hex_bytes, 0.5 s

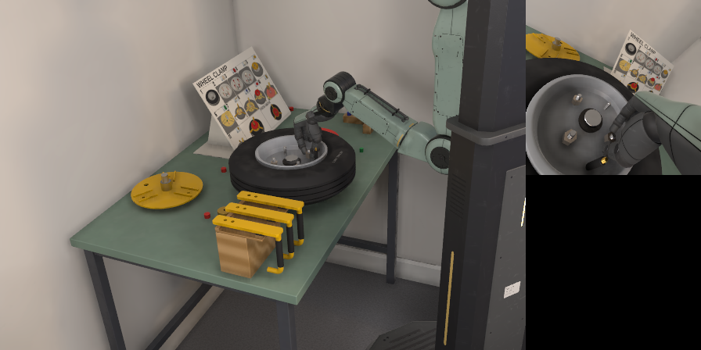R 75 798 1614, 0 100 0, -57 0 82, 9, tips 21 38 148, 21 77 149, 8 53 85, -14 49 75. Base. Camera 1647, -4 47 88, 100 8 0

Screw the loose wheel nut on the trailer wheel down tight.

800800800800800800FFF74889A7FE8BD779808800800800800800800800800800
